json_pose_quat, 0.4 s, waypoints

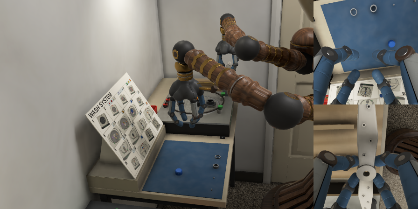R 473 -371 999, 0 0 -100, -62 79 0, 40, tips 0 -29 178, 31 3 178, 2 31 177, -28 -2 177. L 639 334 1049, 0 0 -100, -50 86 0, 45, tips 0 32 179, 32 0 179, -1 -32 179, -32 0 179. Camera 507 1494 1679, 19 -88 -43, -98 -17 -10
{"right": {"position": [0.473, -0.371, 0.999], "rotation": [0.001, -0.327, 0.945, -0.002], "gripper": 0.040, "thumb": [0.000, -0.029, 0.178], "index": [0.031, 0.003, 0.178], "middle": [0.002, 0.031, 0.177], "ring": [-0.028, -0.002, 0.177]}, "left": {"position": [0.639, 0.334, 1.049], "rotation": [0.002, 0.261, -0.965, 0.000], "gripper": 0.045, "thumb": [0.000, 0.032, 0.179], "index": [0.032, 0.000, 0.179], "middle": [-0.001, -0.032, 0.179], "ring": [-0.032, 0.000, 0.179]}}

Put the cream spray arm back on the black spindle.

{"right": {"position": [0.507, -0.305, 1.050], "rotation": [-0.001, -0.331, 0.944, 0.002], "gripper": 0.025, "thumb": [0.000, -0.017, 0.172], "index": [0.010, -0.008, 0.167], "middle": [-0.003, 0.014, 0.168], "ring": [-0.013, 0.006, 0.169]}, "left": {"index": [0.032, -0.001, 0.179], "middle": [0.000, -0.032, 0.179], "ring": [-0.033, 0.000, 0.179]}}
